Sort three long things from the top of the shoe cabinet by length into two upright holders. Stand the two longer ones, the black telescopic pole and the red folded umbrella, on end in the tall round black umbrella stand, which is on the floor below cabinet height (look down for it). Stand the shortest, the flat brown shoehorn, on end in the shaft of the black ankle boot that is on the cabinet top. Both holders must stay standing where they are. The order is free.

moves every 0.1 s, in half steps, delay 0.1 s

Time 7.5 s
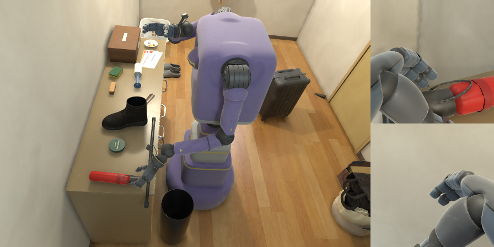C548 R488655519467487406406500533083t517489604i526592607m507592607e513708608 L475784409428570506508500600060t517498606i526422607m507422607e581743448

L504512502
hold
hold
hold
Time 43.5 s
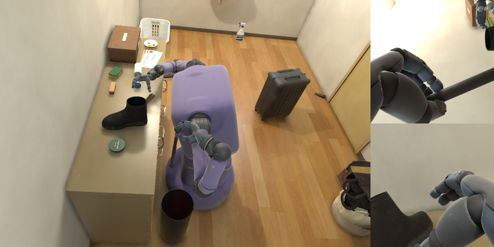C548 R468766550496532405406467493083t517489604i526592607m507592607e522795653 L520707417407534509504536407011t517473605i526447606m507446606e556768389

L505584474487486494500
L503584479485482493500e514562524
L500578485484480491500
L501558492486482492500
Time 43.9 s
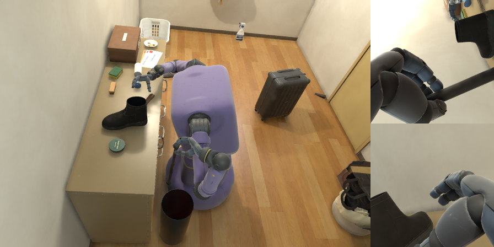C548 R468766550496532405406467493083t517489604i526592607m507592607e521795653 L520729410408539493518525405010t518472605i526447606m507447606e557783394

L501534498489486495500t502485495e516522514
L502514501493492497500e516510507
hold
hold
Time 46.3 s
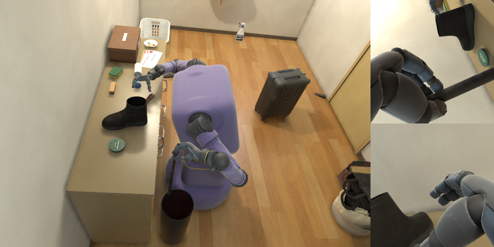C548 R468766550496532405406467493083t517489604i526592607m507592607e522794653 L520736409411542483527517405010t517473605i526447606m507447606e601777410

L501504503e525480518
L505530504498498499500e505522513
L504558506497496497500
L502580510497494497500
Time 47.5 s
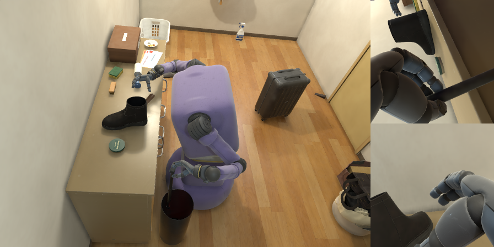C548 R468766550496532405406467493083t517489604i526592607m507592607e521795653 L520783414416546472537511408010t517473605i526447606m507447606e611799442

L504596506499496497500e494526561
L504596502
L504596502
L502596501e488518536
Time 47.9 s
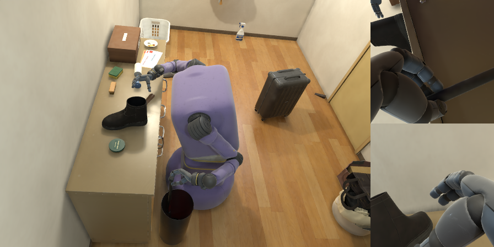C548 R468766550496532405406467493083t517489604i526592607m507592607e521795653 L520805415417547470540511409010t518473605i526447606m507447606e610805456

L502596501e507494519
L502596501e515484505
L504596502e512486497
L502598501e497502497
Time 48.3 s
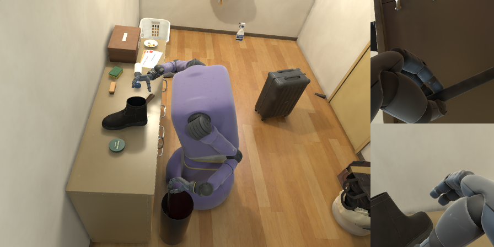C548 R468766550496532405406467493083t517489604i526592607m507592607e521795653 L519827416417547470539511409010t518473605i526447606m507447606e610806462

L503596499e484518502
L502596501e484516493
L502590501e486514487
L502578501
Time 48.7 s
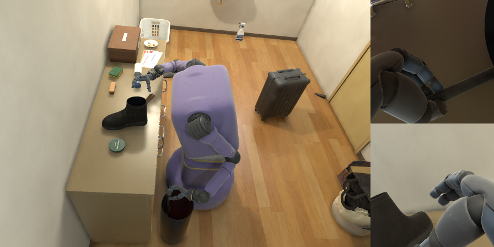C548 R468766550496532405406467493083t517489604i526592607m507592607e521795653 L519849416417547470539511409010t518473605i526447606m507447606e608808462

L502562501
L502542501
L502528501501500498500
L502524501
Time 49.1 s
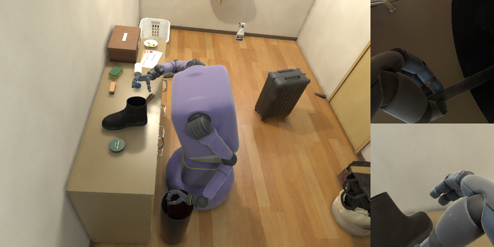C548 R468766550496532405406467493083t517489604i526592607m507592607e521795653 L519861417417547470539511409010t518473605i526447606m507447606e604812461

L503518499t500485495i500511495
L501508498
L500500500498500499500
hold
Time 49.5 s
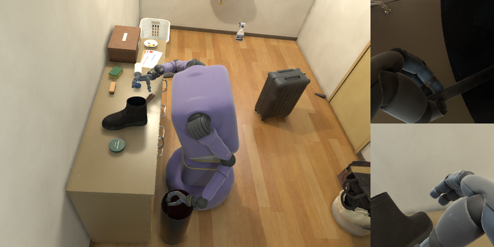C548 R468766550496532405406467493083t517489604i526592607m507592607e521795653 L519865417417547470539511409010t517473605i526447606m507447606e602814461

hold
L503500499t500491497i500506497m500503498
Lt500498500i500501500m500501500
Lt500502500i500498500m500498500
Lt500504500i500496500m500496500
Lt500507500i500492500m500492500
Lt500513500i500486500m500486500
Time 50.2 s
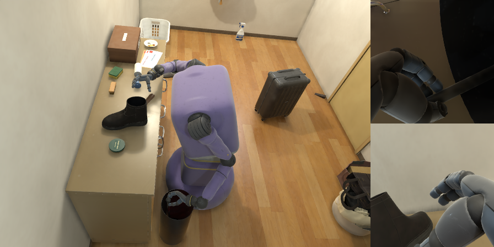C548 R468766550496532405406467493083t517489604i526592607m507592607e521795653 L520866417417548470539510409015t517476606i526445606m507445606e602813461

Lt500511500i500489500m500489500
Lt500507500i500493500m500493500
hold
hold
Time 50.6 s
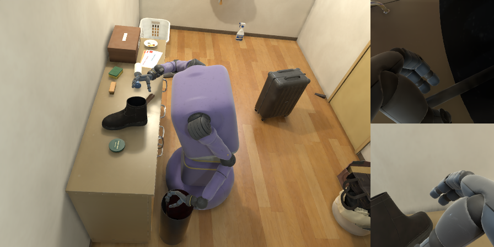C548 R468766550496532405406467493083t517489604i526592607m507592607e521795653 L520866417417548470539510409039t517487606i526433606m507433606e602813461

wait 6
L501498498
hold
hold
hold
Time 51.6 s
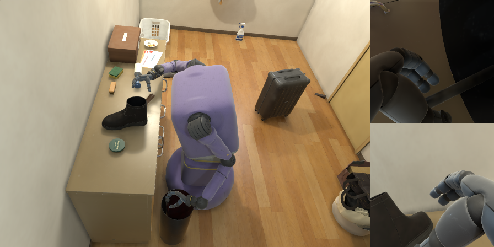C548 R468766550496532405406467493083t517489604i526592607m507592607e521795653 L519866416417548470539510409040t517488606i526432606m507432606e602813460

L519482506
L539466515e539464511
L554452522e557444510
L556444523e557438515
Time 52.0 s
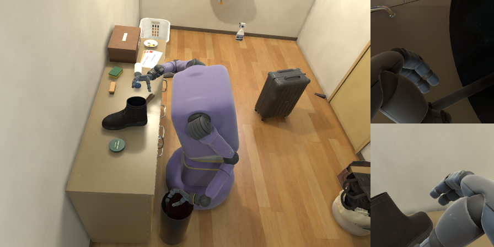C548 R468766550496532405406467493083t517489604i526592607m507592607e521795653 L525861418418548469540510409040t517488606i526432606m507432606e606810462

L540434518e553434504
L522422510e547432488
L509416504e535442490
L504416502e524456500
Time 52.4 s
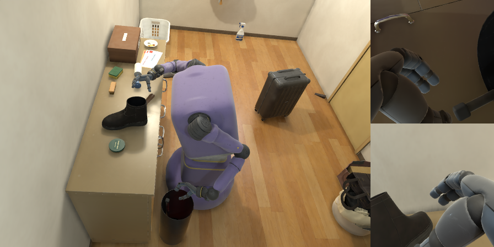C548 R468766550496532405406467493083t517489604i526592607m507592607e521795653 L533846422418548470540510409040t517488606i526432606m507432606e618795463

L502428501e517466501
L500446500e514474498
L500470500e506486496
L500490500e501498498
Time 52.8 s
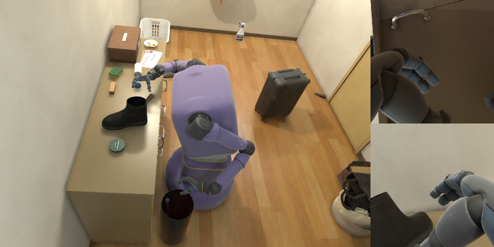C548 R468766550496532405406467493083t517489604i526592607m507592607e521795653 L533832422418548469540510409040t517488606i526432606m507432606e623786463

L503496499
hold
hold
R503492499 L501494498e497508503
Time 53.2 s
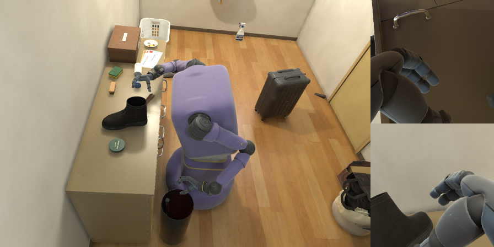C548 R468766550496532405406467493083t517489604i526592607m507592607e521795653 L533832422418548469540510409040t517488606i526432606m507432606e623786463

R504482500e503494493 L503484499501500503500e493514515
R504470500e511484490 L502474501e494512519
R506460501499500502500e513472491 L504464500e496502514
R502456501e509468491 L503458499e499494508
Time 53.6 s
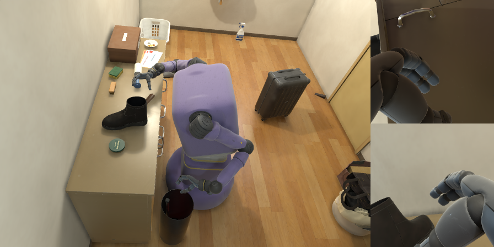C548 R468761550496532405406466493083t517489604i526592607m507592607e522793652 L533827422417547470540511409040t517488606i526432606m507432606e622787466

R503448499e502462490 L500450500e502486505
R503450499e504462491 L500452500e503484503
R503454499e506460492 L502454501e504480502
R502456501e510460493 L502456501e504478500
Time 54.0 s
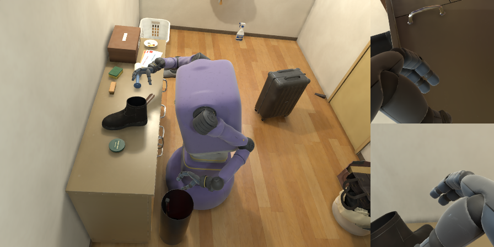C548 R469751550496531405406466493083t517489604i526592607m507592607e523785650 L533817422417547470540511409040t517488606i526432606m507432606e622785467

R502458501e510460493 L503458499e503478499
R503458499e507458494 L501458498e503476497
R503460499e509458495 L500460500e503476497
R502456501e507458494 L502458501e503474497
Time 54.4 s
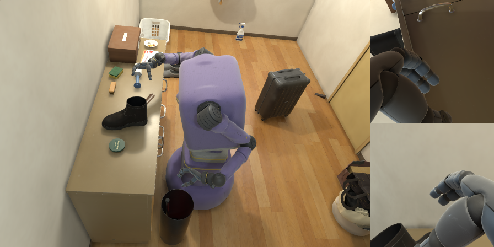C548 R469742550496531405406466493083t517489604i526592607m507592607e525776648 L533808422417547470539511409040t517488606i526432606m507432606e623780467

R502458501e507460494 L502460501e503474497
R501462498e507460494 L500462500e503474497
R501460498e507460494 L501458498e503472497
R502456501e507458494 L503456499e504470495
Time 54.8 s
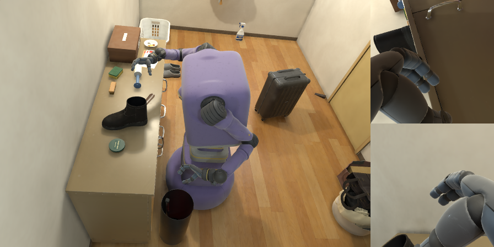C548 R468733550496532405406466493083t517489604i526592607m507592607e527767647 L533799422417547470539511409040t517488606i526432606m507432606e624774467

R502454501e507458494 L502456501e503470497
R502456501e507458494 L502458501e503470497
R503458499e507458494 L500458500e504470495
R501462498e507460494 L501460498e504470495
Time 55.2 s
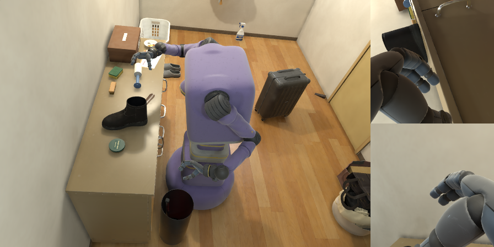C548 R469724550496531405406466493083t517489604i526592607m507592607e529757646 L533790422417547470539511409040t517488606i526432606m507432606e625767466

R500460500e507460494 L503458499e503470497
R502460501e507460494 L503460499e503468497
R502458501e505460494 L502458501e503468497
R501458498e505460494 L502458501e503468497
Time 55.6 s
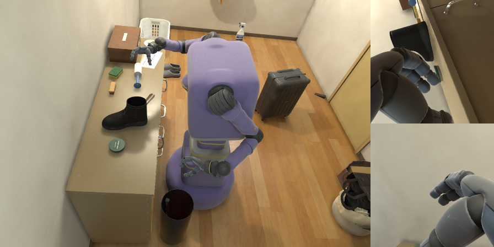C548 R468715550496532405406466493083t517489604i526592607m507592607e531748645 L533781422417547470539511409040t517488606i526432606m507432606e626760465

R500462500e505462494 L500462500e502468496
R502470501e510466493 L501470498e501470498
R502480501501500498500e509476495 L503478499e500476500
R500488500e502490495 L502488501e500488500
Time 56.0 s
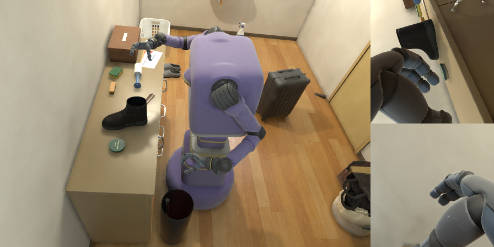C548 R468708550496532405406466493083t517489604i526592607m507592607e532740644 L533774422417547470539511409040t517488606i526432606m507432606e626753465

R500496500
hold
hold
hold
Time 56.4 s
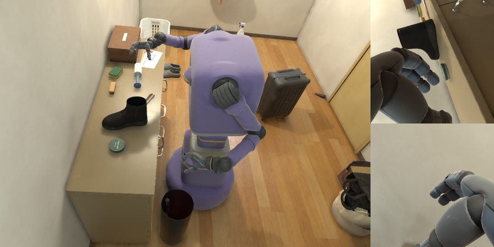C548 R468708550496532405406467493083t517489604i526592607m507592607e533739643 L532773422417547470539511409040t517488606i526432606m507432606e626752465

L501496503501500498500i500499500m500499500
L493498521507502494500t500505500i500495500m500495500e515486487
R503496499 L482500545515504491500e519482482
L472502566521504487500e516480474
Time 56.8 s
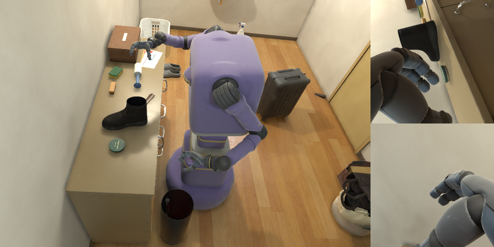C548 R468708550496532405406467493083t517489604i526592607m507592607e533739643 L531774425418551472539513409044t517490606i526430606m507430606e628750464

L463504582523504484500e519474454
L457508590523506482500e513472427
L455510591524504480500e497480413
L456510592522502479500e477502430
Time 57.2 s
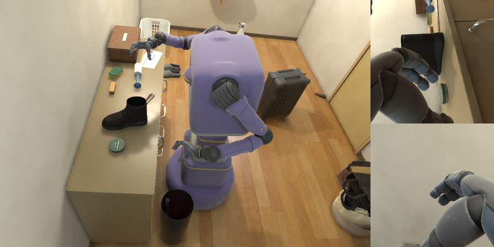C548 R468708550496532405406467493083t517489604i526592607m507592607e533739643 L523776444425565485538523411049t517492606i526428606m507428606e631745454

L456510592522500479500e458536472
L456508592521500479500
L456506592519500478500e435558513
L456506592517498477500e432554511
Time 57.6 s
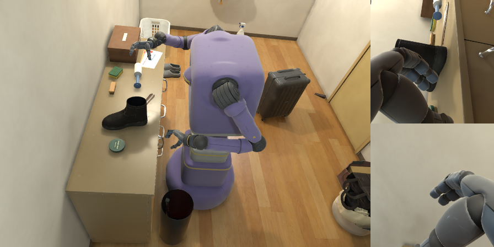C548 R468708550496532405406467493083t517489604i526592607m507592607e533739643 L513779464437577496542530415049t517492606i526428606m507428606e623751446

L458504593516496479500e423550509
L458502593514496478500e420548508
L458500593512496477500e412544511
L460496594512496479500e409540516
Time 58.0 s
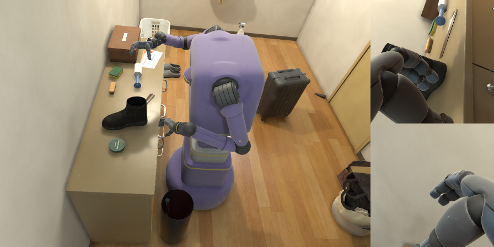C548 R468708550496532405406467493083t517489604i526592607m507592607e533739643 L505780483449586503548532418049t517492606i526428606m507428606e607762449

L462494595512494479500e407534522
L463492597510492478500e403528526
L465490598510492478500e399522529
L465486596509492480500e398514533
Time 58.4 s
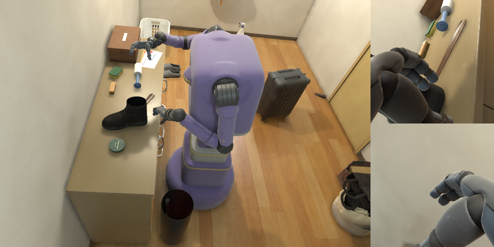C548 R468708550496532405406467493083t517489604i526592607m507592607e533739643 L495779507466594508558528424049t517492606i526428606m507428606e587770453

L467484597507490479500e398506537
L469482598505490480500e398498542
L469482598505488480500e397490544
L471480599505486480500e399480549
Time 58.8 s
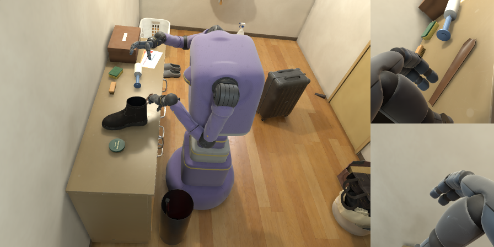C548 R468708550496532405406467493083t517489604i526592607m507592607e533739643 L489777526478597510566522429049t517492606i526428606m507428606e564772462

L473480600502484481500e402472552
L475482600499480482500e406462559
L478484598499478482500e414456564
L482492584496474485500e430454563
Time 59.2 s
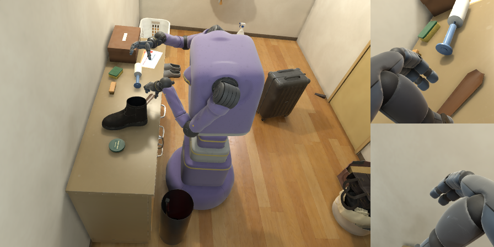C548 R468708550496532405406467493083t517489604i526592607m507592607e533739643 L482773551493599507579510440049t517492606i526428606m507428606e543766474

L488502567492472488500e446456557
L494510539493478492500e467468540
L499512517494484495500e484482521
L501508503
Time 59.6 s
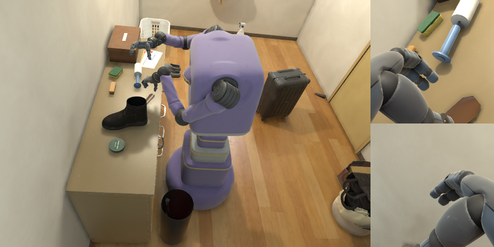C548 R468708550496532405406467493083t517489604i526592607m507592607e533739643 L480775563500600501589501455049t517492606i526428606m507428606e531757486

L503500499500498500500
hold
L503498499500500500500
L501498498
L502500496
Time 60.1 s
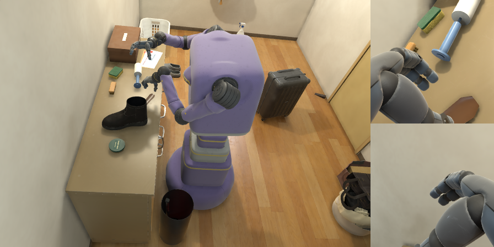C548 R468708550496532405406467493083t517489604i526592607m507592607e533739643 L480776563500600500590500457049t517492606i526428606m507428606e530756487

L503518497e494500489
L508538497e490500478
L508548497500498500500e485496474
L508550497e481494474
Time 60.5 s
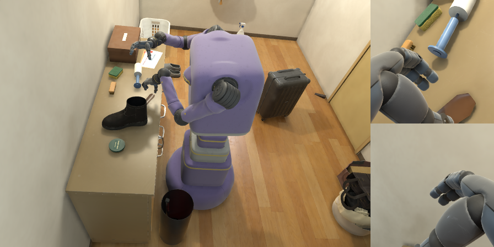C548 R468708550496532405406467493083t517489604i526592607m507592607e533739643 L480780563500600500590500457049t517492606i526428606m507428606e529756485

L506542496e481492478
L503532497502500501500e482490486
L503524499e487490490
L503520499e491494496
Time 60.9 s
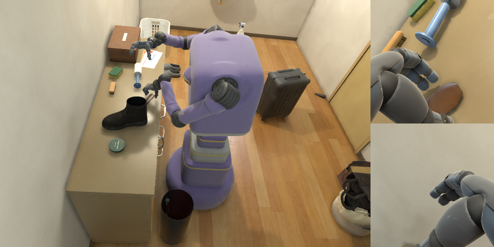C548 R468708550496532405406467493083t517489604i526592607m507592607e533739643 L481790563500600500591500458049t517492606i526428606m507428606e525754480

L501510498
hold
hold
L502496496t500494500i500505501m500505501
L502492496e490492498
